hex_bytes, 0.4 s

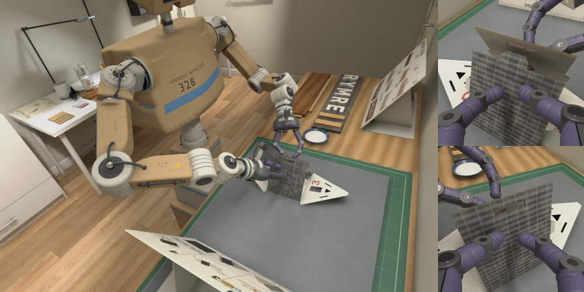R 120 568 573, 73 53 43, 50 0 -87, 14, tips 0 -16 146, 0 15 147. L 165 573 643, -5 53 -85, -100 0 5, 14, tips 0 15 146, 0 -15 146. Base. Camera 1529, -9 61 79, 99 14 0

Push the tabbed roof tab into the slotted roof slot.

8127F3816800800800E3D8008008008008008007F48058197E77FA80FE2C800800800800800800800800800
